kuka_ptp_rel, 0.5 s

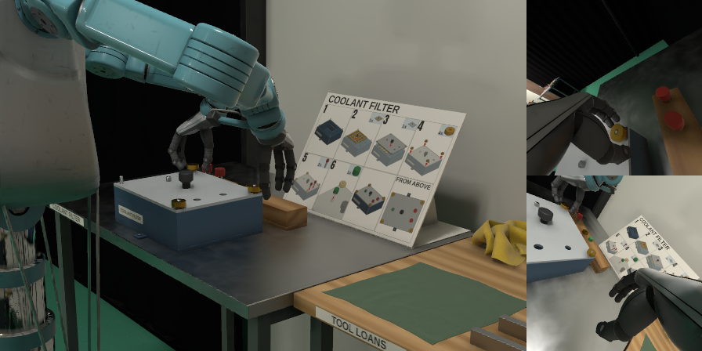R joints 42 72 -64 120 47 -44 32, 416 -284 147, 0 0 -100, 91 41 0, 49, tips 16 15 124, 23 79 125, 6 79 125. L joints 68 -7 -76 31 49 -112 157, 495 124 108, 0 0 -100, 50 -87 0, 45, tips 15 -17 125, 24 -77 125, 6 -77 126. Torso joints 418. Base. Camera -445 -1349 511, 60 76 -24, 79 -62 0

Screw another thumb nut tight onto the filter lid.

R: GRIP(48.5)
L: PTP_REL {A1 -0.01, A2 -0.04, A3 0.07, A4 -0.09, A5 -0.09, A6 0.02, A7 -0.06}
L: GRIP(20.0)
L: SET_thumb({thumb_x 0.0, thumb_y -12.9, thumb_z 0.0})
L: SET_index({index_x -0.4, index_y 13.4, index_z 0.1})
L: SET_middle({middle_x 0.0, middle_y 11.3, middle_z 0.0})
